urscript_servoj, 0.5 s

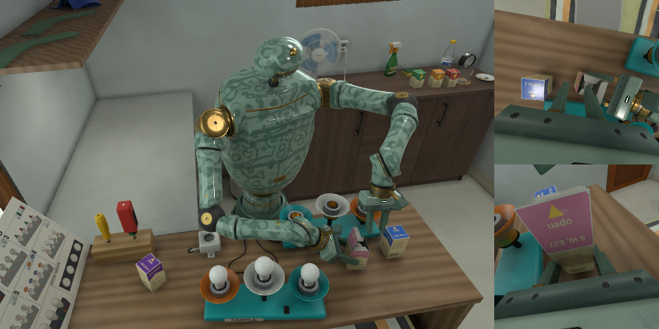R joints 48 24 -53 93 -133 50 149, 568 13 49, 41 74 -53, 88 -48 0, 54. L joints 112 19 -105 82 -108 81 15, 592 59 167, 21 -12 -97, -42 -91 2, 29. Torso joints 277. Base. Camera 1027 -581 949, -71 35 -61, 47 88 -3
servoj([0.8446, 0.4139, -0.9183, 1.6147, -2.3294, 0.8694, 2.5939]) # right
rq_move(130) # right
servoj([1.9545, 0.3338, -1.8394, 1.4330, -1.8881, 1.4174, 0.2554]) # left
rq_move(189) # left
set_torso([0.277])
set_base([0.000, 0.000, 0.0000])

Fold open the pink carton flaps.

servoj([0.8439, 0.4148, -0.9179, 1.6164, -2.3299, 0.8692, 2.5947]) # right
rq_move(136) # right
servoj([1.8615, 0.3197, -1.8623, 1.4458, -1.9468, 1.3219, 0.2761]) # left
set_base([0.000, 0.000, -0.0004])
